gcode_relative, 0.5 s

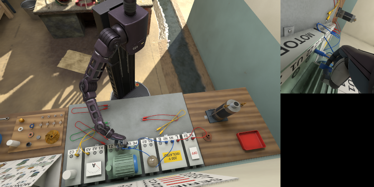R 490 -459 105, 85 -39 -36, 43 90 3, 2, tips 14 27 90, 16 45 92, 6 38 53, -9 36 47, -18 35 43. Base. Camera 598 -461 1026, -31 33 -89, 68 73 3

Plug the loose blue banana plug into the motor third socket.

G91 G1 X0.8 Y-0.4 Z-15.6 A1.5 B-1.5 C-0.9 S0.0
